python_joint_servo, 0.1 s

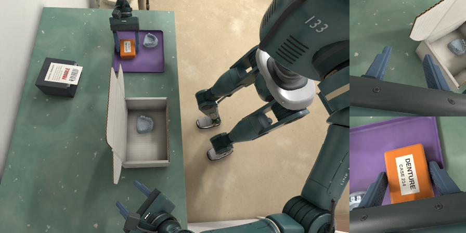R joints 57 56 -73 70 -62 63 -83, 516 -294 20, 10 63 -77, 99 -16 0, 71. L joints 49 48 -35 74 94 -67 132, 610 284 160, 44 -63 -65, -82 -58 1, 54. Torso joints 417. Base. Camera 544 308 744, -17 -33 -93, -96 28 8
right.servo_j([0.987, 0.970, -1.279, 1.221, -1.082, 1.092, -1.451])
right.gripper.move(0.071)
left.servo_j([0.856, 0.829, -0.611, 1.296, 1.641, -1.167, 2.301])
left.gripper.move(0.054)
torso.move(0.417)
base.move(0.000, 0.000, 0.000)

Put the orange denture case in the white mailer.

right.gripper.move(0.050)
